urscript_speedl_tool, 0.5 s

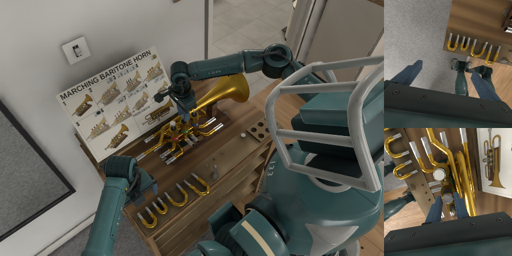R -57 826 689, 0 100 0, -59 0 80, 26. L -184 790 327, 0 100 1, 77 0 64, 110. Base. Camera 1037, -2 80 60, 100 3 0

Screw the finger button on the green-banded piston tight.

speedl(in_tool([0.002, 0.000, -0.001, 0.00, 0.01, -2.14]), a=5) # right
rq_move(194) # right
speedl(in_tool([0.000, 0.000, 0.000, 0.00, 0.00, 0.00]), a=5) # left
rq_move(0) # left
set_base([0.000, 0.000, 0.000])
